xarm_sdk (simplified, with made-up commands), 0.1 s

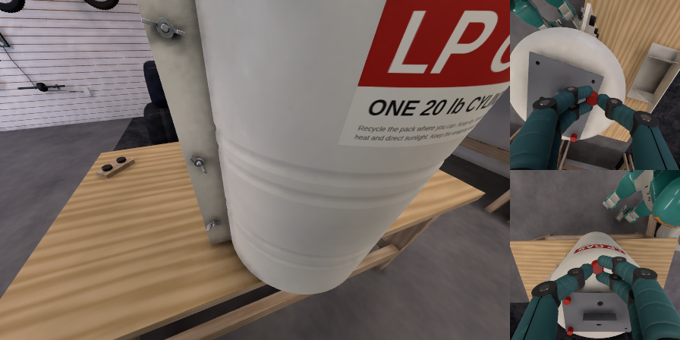R 360 -65 1203, 0 1 -100, -73 68 1, 4, tips 0 -11 145, 12 12 146, -12 8 146. L 473 181 1201, 0 -7 -100, 53 85 -6, 4, tips 0 10 144, 12 -11 146, -12 -10 146. Base. Head 26 38. Camera 184 39 1021, 71 35 -61, 44 -90 0
right.set_servo_cartesian([360.3, -64.9, 1202.5, 179.6, 0.2, -133.0])
right.set_gripper_position(25)
right.move_thumb(0.0, -10.8, 144.9)
right.move_index(11.5, 11.6, 146.4)
right.move_middle(-11.5, 8.3, 146.0)
left.set_servo_cartesian([473.1, 181.2, 1200.9, -176.4, 2.2, 148.3])
left.set_gripper_position(24)
left.move_thumb(0.0, 10.2, 144.1)
left.move_index(11.5, -11.0, 146.0)
left.move_middle(-11.5, -9.9, 146.3)
base.move(0.0, 0.0, 0.0)
head.move(26.1, 37.8)

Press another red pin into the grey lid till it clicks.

right.set_servo_cartesian([360.2, -66.8, 1202.8, 179.5, 0.2, -133.0])
right.set_gripper_position(0)
right.move_thumb(0.0, 9.9, 134.1)
right.move_index(11.5, -9.6, 136.3)
right.move_middle(-11.5, -2.1, 141.7)
left.set_servo_cartesian([473.2, 179.5, 1201.1, -176.5, 2.2, 148.3])
left.set_gripper_position(0)
left.move_thumb(0.0, -17.1, 127.0)
left.move_index(11.5, 12.7, 133.7)
left.move_middle(-11.5, 13.3, 134.1)
base.move(2.0, 11.1, -1.4)
head.move(26.0, 37.7)
